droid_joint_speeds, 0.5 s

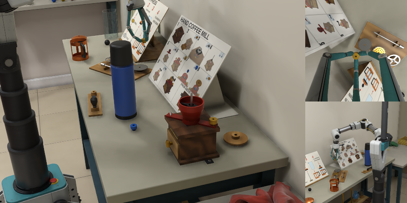R joints 108 34 -116 89 -85 75 122, 587 -129 160, 14 -11 -98, -34 93 -15, 18, tips 0 -16 198, 13 8 199, -13 8 199. Torso joints 470. Base. Camera -124 -1713 733, 38 81 -46, 90 -44 -4

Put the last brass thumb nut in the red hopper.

[0.00, -0.01, 0.00, 0.00, 0.00, 0.00, 0.01, 0.98, 0.000, 0.000, 0.000, 0.000, 0.000, 0.000, 0.000, 0.000, 0.000, 0.000, -0.045, -0.246, 0.003]
